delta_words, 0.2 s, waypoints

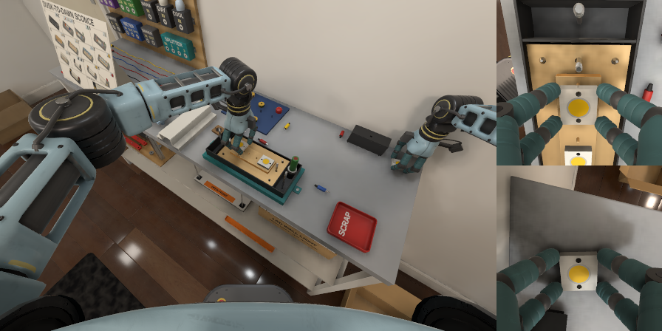R 501 549 391, 0 100 0, -37 0 -93, 33, tips 19 -25 131, 19 24 130, -19 25 130, -19 -25 131. L -26 484 420, 0 100 -1, 57 1 82, 32, tips 18 23 131, 19 -25 131, -19 -25 131, -19 24 131. Base. Head 0 55. Camera 1365, 0 82 57, 100 0 0

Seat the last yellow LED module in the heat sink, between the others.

R down 3 away 1 close 2t500502500i500499500m500499500r500501500 L right 0 close 15t500496499i500508498m500508498r500494499 B500500500
